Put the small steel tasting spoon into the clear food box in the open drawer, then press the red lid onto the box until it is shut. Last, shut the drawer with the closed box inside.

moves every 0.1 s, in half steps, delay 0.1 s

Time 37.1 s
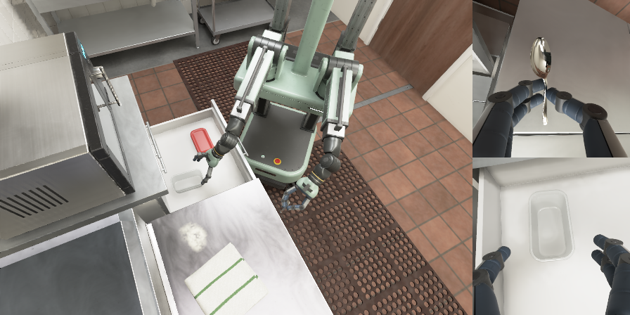C559 R465780397445582483471500596113t500434645i512565646m488565646e508723430 L561754342442563448569503427001t500501642i512485648m488482647e602711397

hold
hold
hold
hold
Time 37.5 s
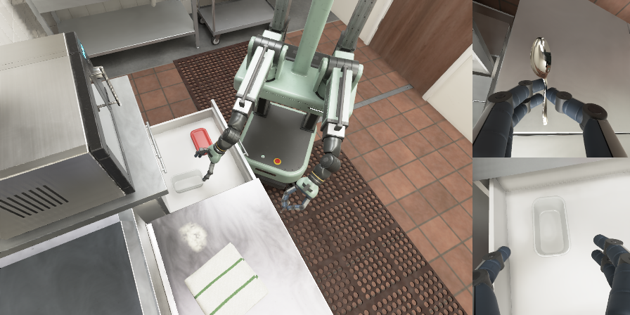C559 R467773398445582483471500596113t500434645i512565646m488565646e509718431 L561754342442563448569503427001t500501642i512485648m488482647e602711397

R495502517507484496500t500497500i500502500m500503500 L482508521501508499500
R489502534517468491500 L464516543503516497500
R482504555527448487500 L437524570504524496500
R477506567534436483500 L416530586504530496500
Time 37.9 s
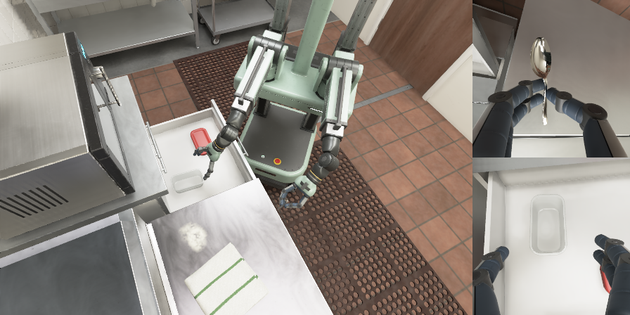C559 R466774401449584482462496592118t500432645i512567646m488567646e508717433 L558755346441564452565503424001t500501642i512485648m488482647e601712399

R474508575538426481500 L397532595503532494500
R473508580538422481500 L382530595500530494500
R474508581538418481500 L370524588496524496500
R474508584535418481500 L361518580493520499500
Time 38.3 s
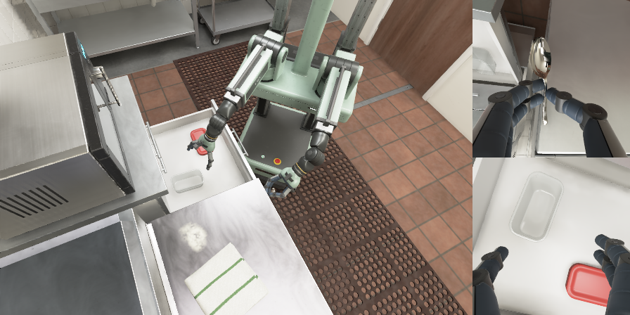C559 R463775413464592483429485569119t500431645i512567646m488568646e499714442 L542760360436566462553502415001t500501642i512485648m488482647e592714405

R477506587534416480500 L354512573492516500500
R477506589531416480500 L351506567490514504500
R479506591528416483500 L347504563489512506500
R480506589525418483500 L347502560490512507500
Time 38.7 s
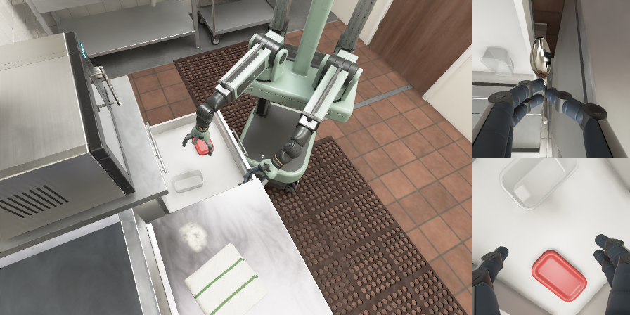C559 R460776425479597487407485534119t500431645i512567646m488568646e488712451 L522762371433565465546499411001t500501642i512485648m488482647e576716413

R484506585521422484500 L345504556492512509500
R487504579520428486500 L345504553494514509500
R490504571517436488500 L344506549496516507500
R491504561514444489500 L344508546499518504500
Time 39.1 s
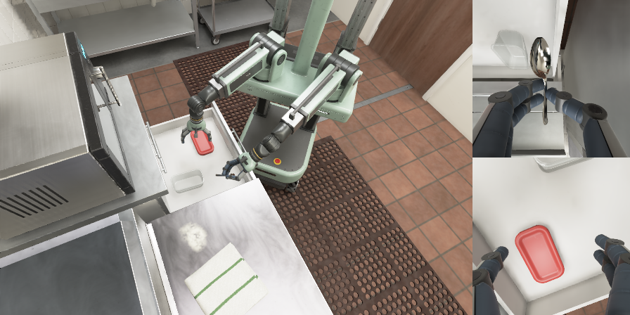C559 R457776440493600494401493486119t500431645i512567646m488568646e481711459 L495762381428560466539496408001t500501642i512485648m488482647e559719418

R492504551513454490500 L345510542501518504500
R493504541510464493500 L349512537503520503500
R496502527507476496500 L360514534504520501500
L373518530506520500500
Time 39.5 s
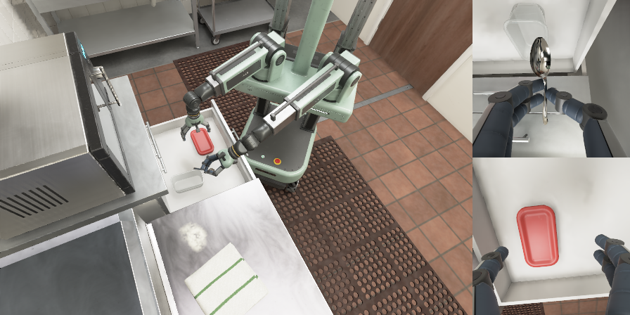C559 R456777449499600499408499462119t500431645i512567646m488568646e477711463 L471763388424559474530496405001t500501642i512485648m488482647e539722418

L397530525506518497500
L421544518506516497500
L452554512
L476556505
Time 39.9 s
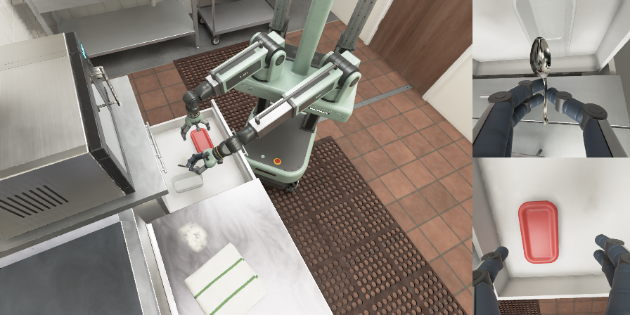C559 R456777450500600500409500458119t500431645i512567646m488568646e476711464 L455768392422560483521499402001t500501642i512485648m488482647e523725416

L492542503
hold
hold
hold
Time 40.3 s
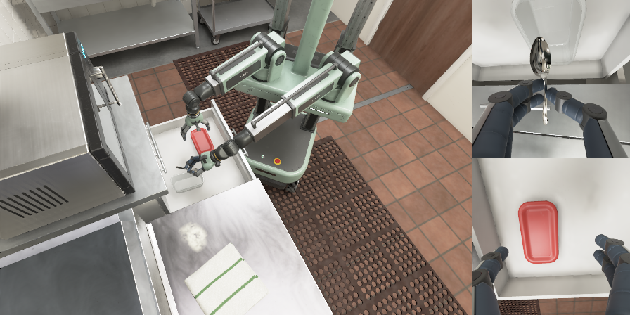C559 R456777450500600500409500458119t500431645i512567646m488568646e476711464 L453774392422561484519499402001t500501642i512485648m488482647e520730415

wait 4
L501502499
hold
hold
L500526497
L500552494501500499500
L500576494
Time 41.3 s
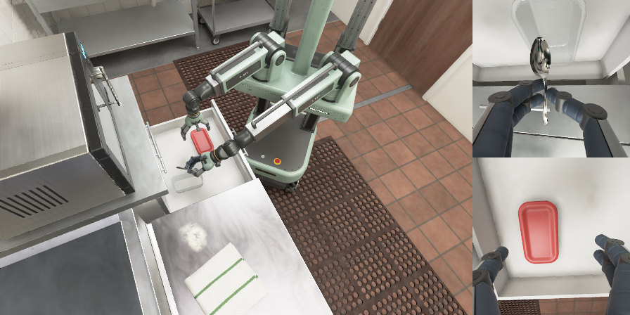C559 R456777450500600500409500458119t500431645i512567646m488568646e476711464 L453775393422561484519499402001t500501642i512485648m488482647e521731415

L500584494
L500582497
L500574497
L500560500
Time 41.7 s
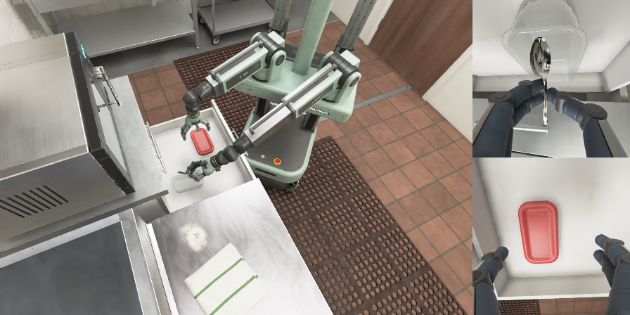C559 R456777450500600500409500458119t500431645i512567646m488568646e476711464 L453787392422561485519500402001t500501642i512485648m488482647e520741414

L500548500
L500530500499500499500
hold
hold
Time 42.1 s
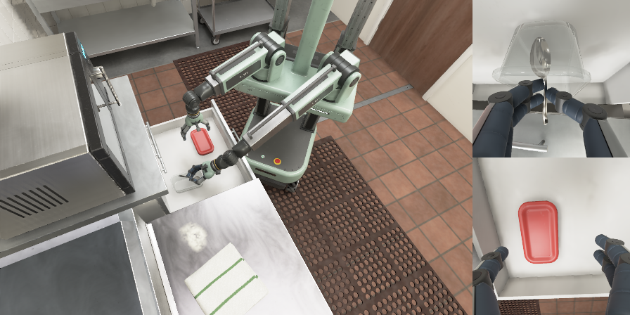C559 R456777450500600500409500458119t500431645i512567646m488568646e476711464 L453795392422561485519500402001t500501642i512485648m488482647e519748414

hold
hold
L499502499501500501500t500500499i500503499
Lt500500499i500501500m500501500
Lt500501500i500499500m500499500
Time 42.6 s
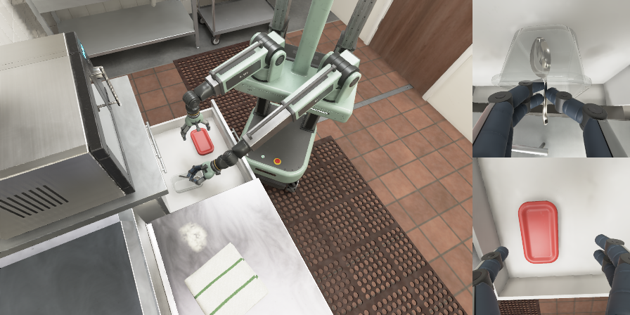C559 R456777450500600500409500458119t500431645i512567646m488568646e476711464 L453796392423561484519499402001t500502642i512485647m488482647e519749414

L499498499t500503500i500496500m500496500
L500482500
L500464500m500498500
L500438500t500507502i500501500m500503500
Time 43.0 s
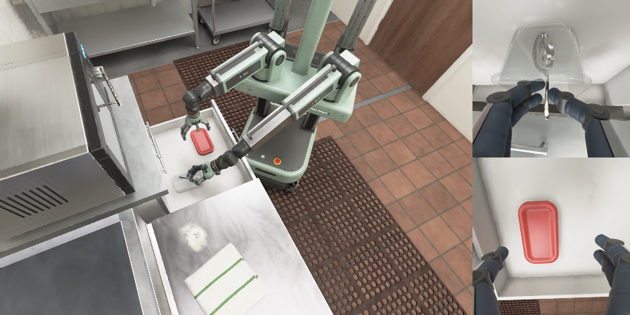C559 R456777450500600500409500458119t500431645i512567646m488568646e476711464 L453795392422561485519500402006t500504642i512483647m488479647e519748414

L499420499t500508502i500503499m500506499
L499408499t500508502
L500410497t500505502
L500416497m500502500
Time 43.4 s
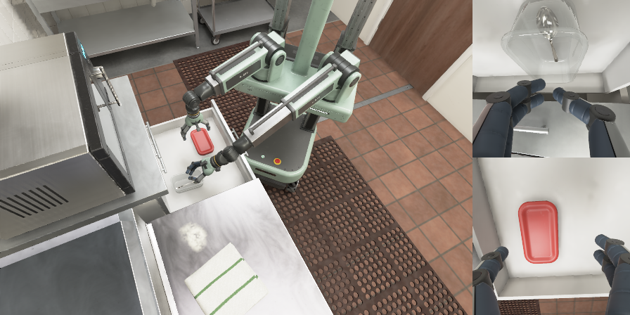C559 R456777450500600500409500458119t500431645i512567646m488568646e476711464 L453786392422561485519500402011t500511644i512484647m488483647e520739414

L500428497t500502501i500501500
L499452499
hold
hold
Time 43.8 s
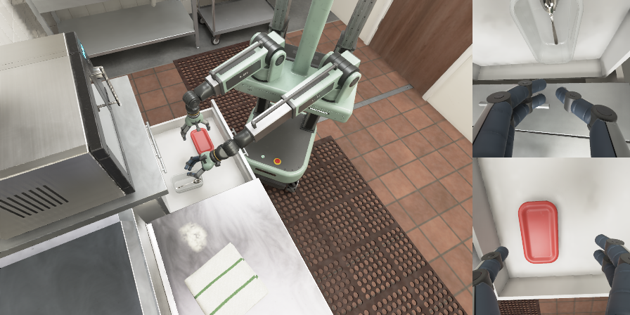C559 R456777450500600500409500458119t500431645i512567646m488568646e476711464 L453773392422561485519500402013t500515645i512485647m488485647e520729414

hold
hold
R507524507510500504500t500503501i500498501m500498501 L524472490497498500500t500506500i500494500m500494500
R516548515521500510500t500507501i500495501m500495501 L549440481494496500500t500518500i500482500m500483500
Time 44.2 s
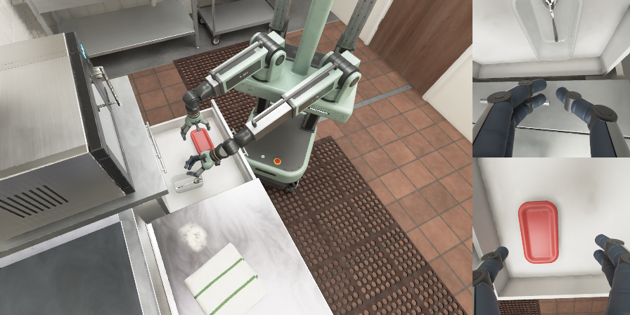C559 R456777450500600500409500458119t500431645i512567646m488568646e476711464 L453771392422561485519500402013t500515645i512486647m488485647e520728414

R524572524534500514500t500501500i500499500m500499500 L577406469492496500500t500526500i500476500m500476500
R527584527540502516500t500503501i500498501m500498501 L594386463489494500500t500520500i500479500m500480500
R526592525538502518500t500499500i500501500m500500499 L607374459486494500500
R521596521533500515500m500499500 L611366458486492500500
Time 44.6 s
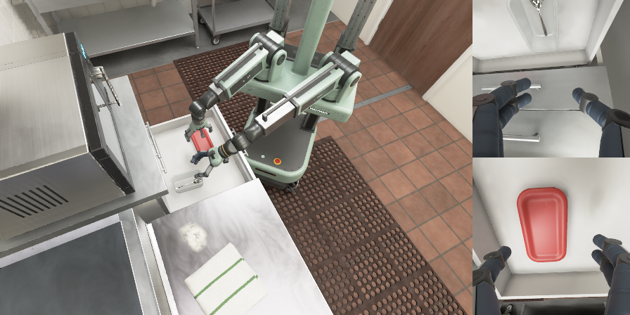C559 R460788454493598517409501459112t500435646i512564647m488565647e481719460 L464756387423560480522495402060t500540646i512462647m488463647e529718414

R514592514521500510500t500499499 L611364458484492499500i500498500
R509582508511500506500m500501500 L611364458484492499500
R504568504 L611364458484492499500m500499500
R501552501 L611364458484490499500
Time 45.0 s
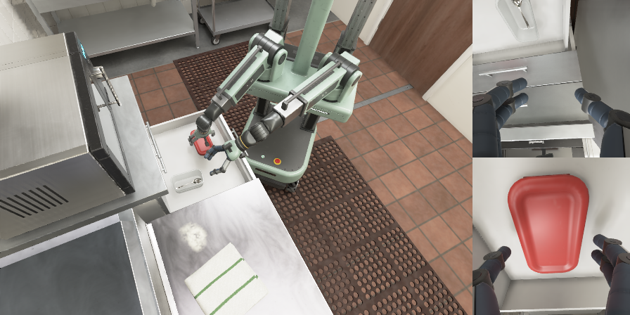C559 R462800456488595528409500459113t500435646i512565647m488564647e485732455 L480737381424559473525488404065t500542646i512459647m488460647e545701415

R501534499 L611364458484490499500
L610366459484490499500
L610366459484490499500
L608368460484490499500
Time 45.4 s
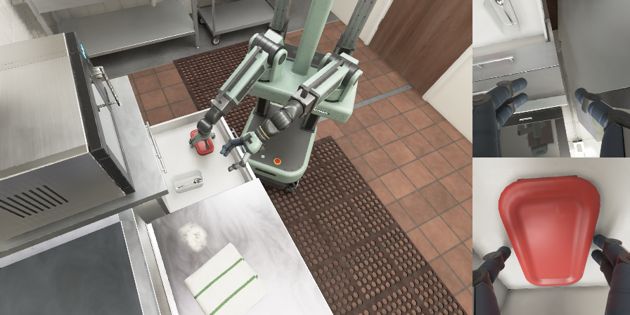C559 R462807457487595529409500459113t500434645i512565647m488565647e485737455 L498716375426556464530479407065t500542646i512459647m488459647e560685415

L603374461484488499500
L597382463484488499500
L586394466487490499500
L576406471489492500500
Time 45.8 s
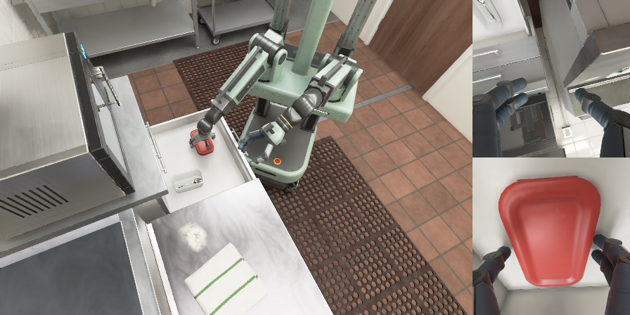C559 R462807457487595529409500459113t500434645i512565647m488565647e485737455 L516693368429553454535471411065t500542646i512459647m488459647e572670415

L563418475490492499500
L553432480492494500500
L535456487
L520478491497498500500
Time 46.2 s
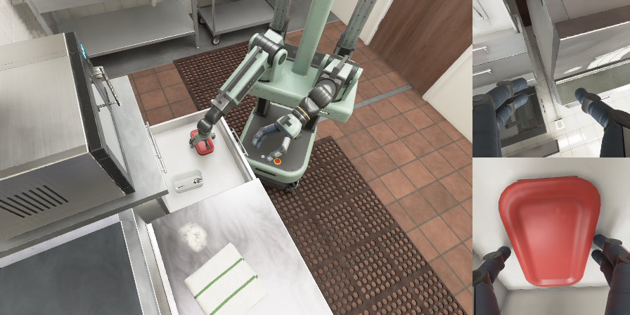C559 R462807457487595529409500459113t500434645i512565647m488565647e485737455 L526681365431551449538466414065t500542646i512459647m488459647e580660415

hold
hold
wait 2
Rt500505500i500496500m500495500
hold
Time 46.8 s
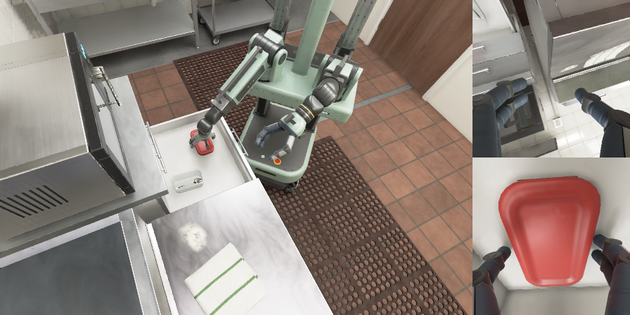C559 R462807457487595529409500459113t500435645i512565647m488565647e485737455 L528678364431550448539465415065t500542646i512459647m488459647e582658415

Rt500504500i500496500m500495500
Rt500502500i500496500m500495500
Ri500495500m500495500
Rt500497500i500495500m500495500
Ri500495500m500495500
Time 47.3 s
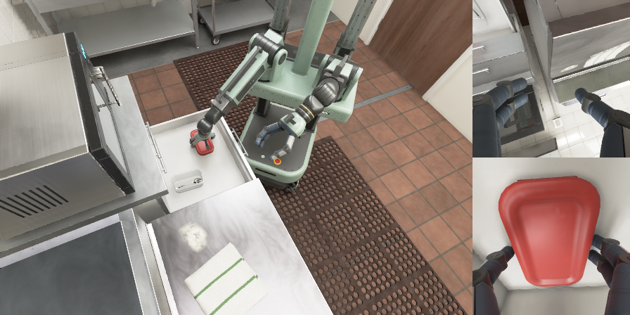C559 R462807457487595529409500459101t500440646i512559647m488557647e485737455 L528678364431550448539465415065t500542646i512459647m488459647e582658415

Ri500495500m500495500
Ri500495500m500495500
Ri500494500m500495500
Ri500494500m500495500
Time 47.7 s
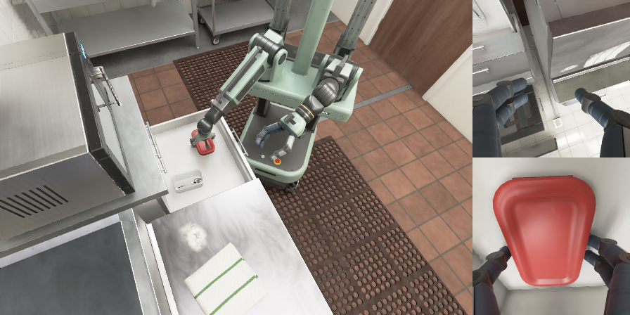C559 R462807457487595529409500459100t500437646i512556646m488552647e485737455 L528678364431550448539465415065t500542646i512459647m488459647e582658415

Ri500494500m500495500
Ri500494500m500500501
Ri500494500m500501500
Ri500494500
Rt500516501i500492501m500492500
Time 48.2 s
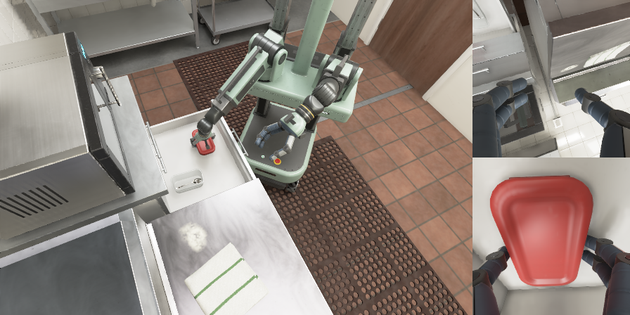C559 R462807457487595529409500459096t500436645i512549646m488549647e485737455 L528678364431550448539465415065t500542646i512459647m488459647e582658415

Rt500528500i500485500m500484499
Rt500535499i500477499m500477498
Rt500532499i500475498
Rm500476498
hold
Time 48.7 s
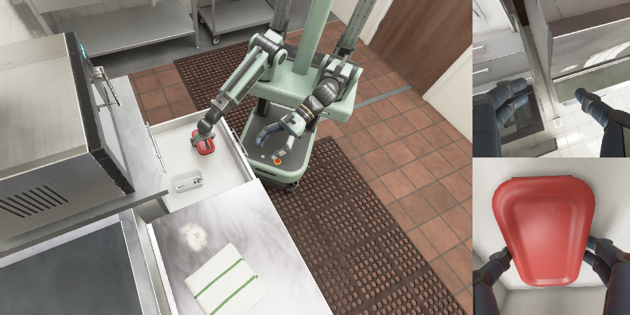C559 R462807457487595529409500459091t500441645i512549646m488549647e485737455 L528678364431550448539465415065t500542646i512459647m488459647e582658415

hold
R499482499501494499500
R498460493503484497500
R497444475503462494500
R494440452506442491500
R491442427506424489500
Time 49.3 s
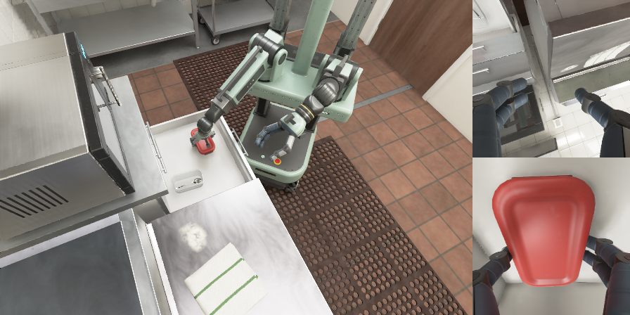C559 R462802456486595528412501453091t500441645i512549646m488549647e486734454 L528678364431550448539465415065t500542646i512459647m488459647e582658415

R489444405506414489500
R487446393507408487500
R486448386507404487500
R484450384507404487500
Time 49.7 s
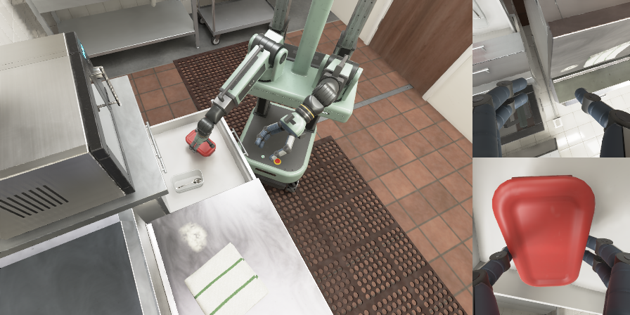C559 R460793443480595524441508420091t500441645i512549646m488549647e487726446 L528678364431550448539465415065t500542646i512459647m488459647e582658415

R486450386506406489500
R487452390506412489500
R487456398504420490500
R489462411506430491500
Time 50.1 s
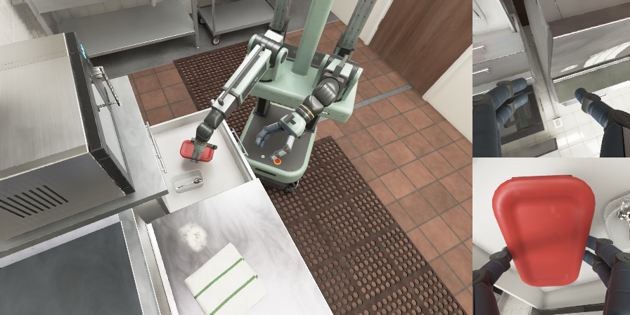C559 R458786427477596517482513403091t500441645i512549646m488549647e486720434 L528678364431550448539465415065t500542646i512459647m488459647e582658415

R489468422504438493500
R492474436503448494500
R492478448503458494500
R495486465503472497500
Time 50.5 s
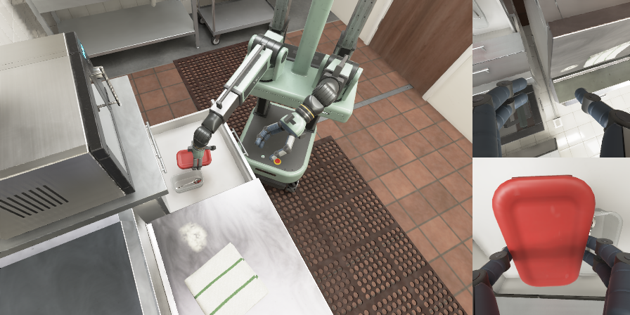C559 R456779411476597510524516404091t500441645i512549646m488549647e484716426 L528678364431550448539465415065t500542646i512459647m488459647e582658415

hold
hold
hold
hold
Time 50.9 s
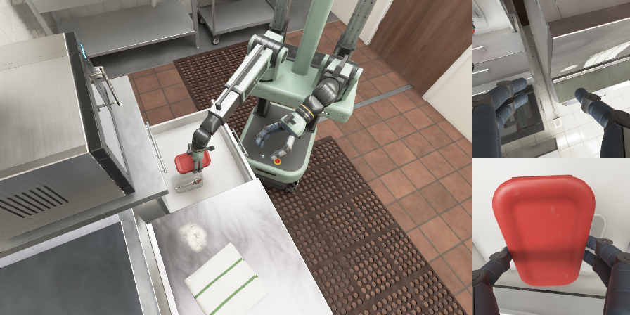C559 R456777407476597508535517408091t500441645i512549646m488549647e484714423 L528678364431550448539465415065t500542646i512459647m488459647e582658415

R488510475
R477518447
R466526420499500499500
R463532409
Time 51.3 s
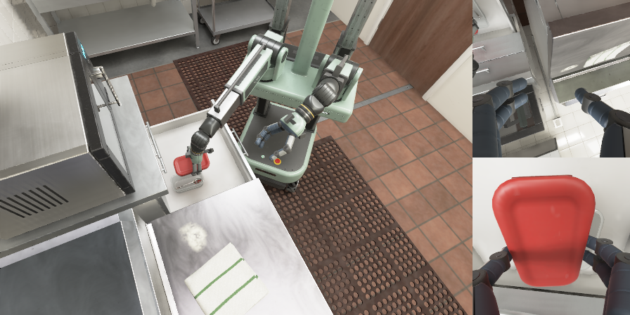C559 R454778403476597508535517408091t500441645i512549646m488549647e482715420 L528678364431550448539465415065t500542646i512459647m488459647e582658415

R466542414497500500500
R472550428
R482554452
R488554472
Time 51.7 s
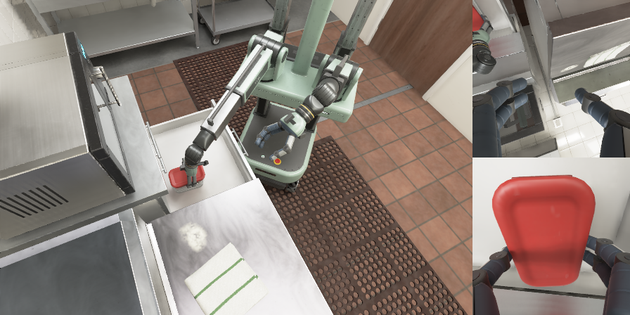C559 R449784391476597507535516408091t500441645i512549646m488549647e477720407 L528678364431550448539465415065t500542646i512459647m488459647e582658415

R496544487
R499534496
R507522501
R513512504
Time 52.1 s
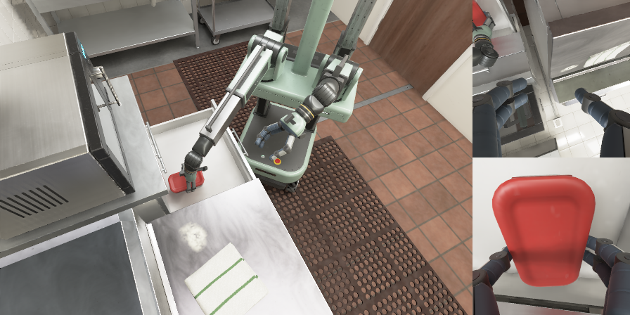C559 R448791388476597507535515408091t500441645i512549646m488549647e475726404 L528678364431550448539465415065t500542646i512459647m488459647e582658415

R516506507
R511502511
R504502513
R499502516
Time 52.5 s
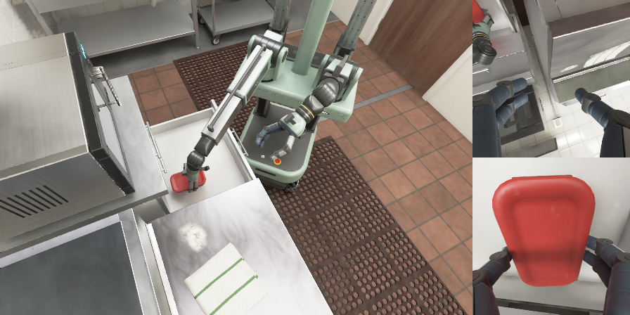C559 R450792389476597507536515408091t500441645i512549646m488549647e477727405 L528678364431550448539465415065t500542646i512459647m488459647e582658415

R495502517
R495504517496500499500
R497506514489500500500
R500508511480500500500
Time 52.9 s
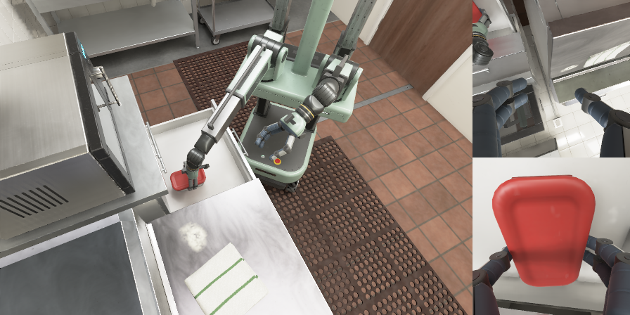C559 R450792392476597506536514408091t500441645i512549646m488549647e477727408 L528678364431550448539465415065t500542646i512459647m488459647e582658415

R502510510476502502500
R500510508475502500500
R499508504480500500500
R499504501489500500500
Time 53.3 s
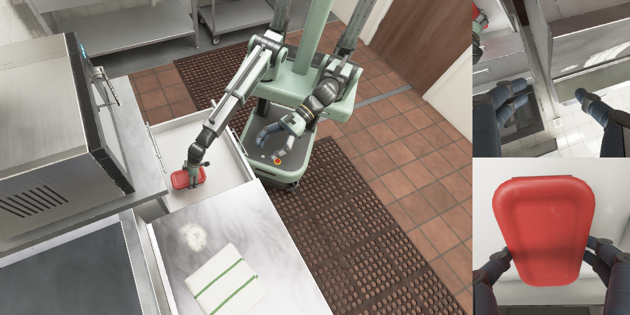C559 R450794393476597494535503406091t500441645i512549646m488549647e478728415 L528678364431550448539465415065t500542646i512459647m488459647e582658415

hold
hold
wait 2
R500508500
R500514500
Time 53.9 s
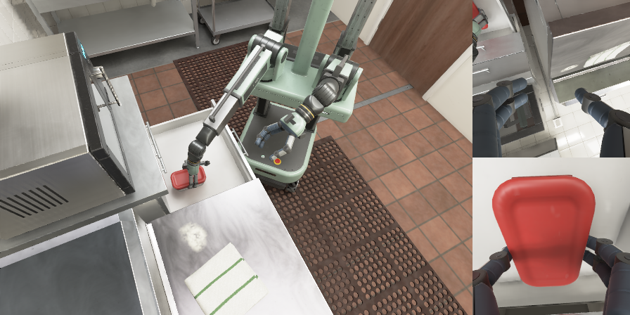C559 R450794393476597491535500406091t500441645i512549646m488549647e478728418 L528678364431550448539465415065t500542646i512459647m488459647e582658415

R500518500
R499520499
R499520499
R499524499
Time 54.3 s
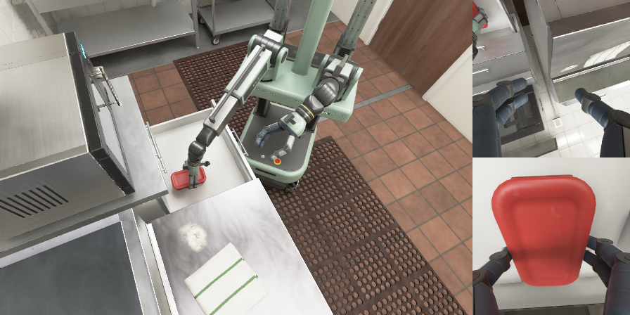C559 R450795393476597490535499406091t500441645i512549646m488549647e478729418 L528678364431550448539465415065t500542646i512459647m488459647e582658415

R500526500
R500526500t500532499i500477498m500478498
hold
hold
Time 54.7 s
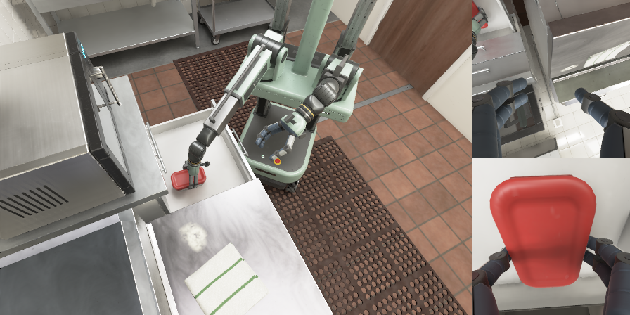C559 R450796393475596490535499406091t500440645i512549646m488549646e478730418 L529678364431550448539465415065t500542646i512459647m488459647e582658415

hold
R500516500t500523501i500482500m500483500
R500504500t500508501i500494500m500494500
R499480501t500499500i500501500m500501500
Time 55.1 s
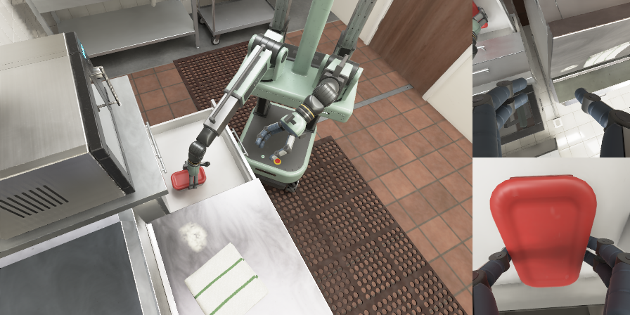C559 R450796393475596490535499406092t500440645i512549646m488549646e478730418 L529678364431550448539465415065t500542646i512459647m488459647e582658415

R503454500t500497500i500503500m500503500
R524424501496504504500t500496500i500504500m500505500
R557406502492506511500t500489500i500516500m500515500
R599418504487508516500t500494500i500514500
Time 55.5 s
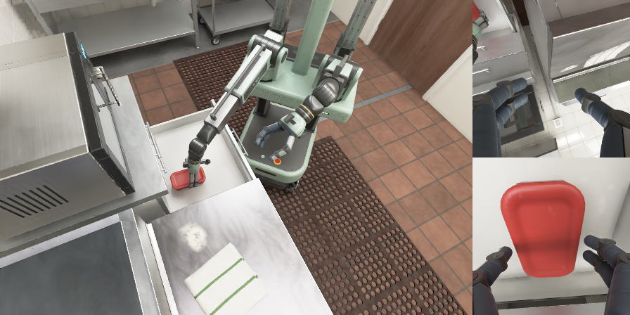C559 R452788393475596490534499406101t500436645i512553646m488554646e479725419 L528678364431550448539465415065t500542646i512459647m488459647e582658415

R634440505487510516500t500499500i500509500m500509500
R657460508487510513500t500504501i500502501m500502500
R667470509490510510500
R670474509492510509500
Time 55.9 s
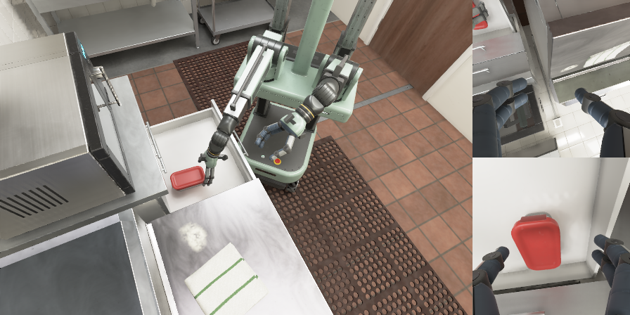C559 R472778394466593485529495405115t500433645i512566646m488565646e499717424 L528678364431550448539465415065t500542646i512459647m488459647e582658415

R671474511494510509500i500499500
R670474512497510509500
R670474515500510508500
R669478522503512508500
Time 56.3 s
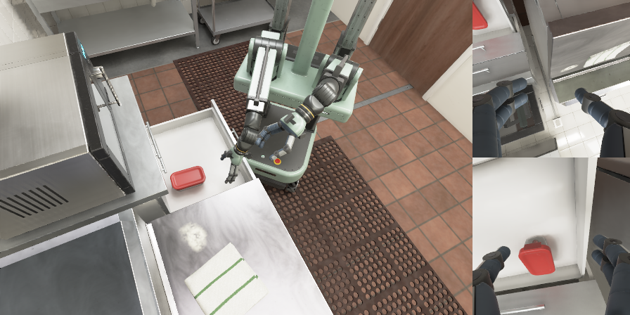C559 R496774395461591484525494403114t500434646i512565647m488565646e524714429 L528678364431550448539465415065t500542646i512459647m488459647e582658415

R667486529506512508500
R663500539507512510500
R656516546507512510500
R639536552507512510500
